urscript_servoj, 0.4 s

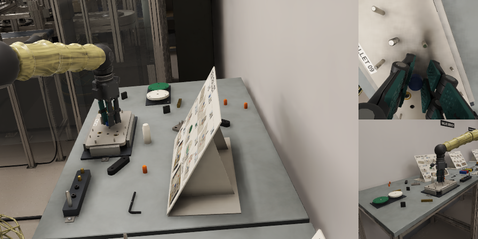R joints 140 57 39 117 -71 -74 25, 637 -342 77, 1 0 -100, 35 -94 0, 21. Torso joints 533. Base. Camera 227 -1653 672, 42 80 -42, 86 -50 -8
servoj([2.4373, 1.0035, 0.6767, 2.0454, -1.2404, -1.2872, 0.4416])
rq_move(208)
set_torso([0.533])
set_base([0.000, 0.000, 0.0000])

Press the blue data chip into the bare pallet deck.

servoj([2.4230, 1.0034, 0.6640, 2.0503, -1.2570, -1.2621, 0.4463])
rq_move(255)
set_base([0.000, 0.000, 0.0005])
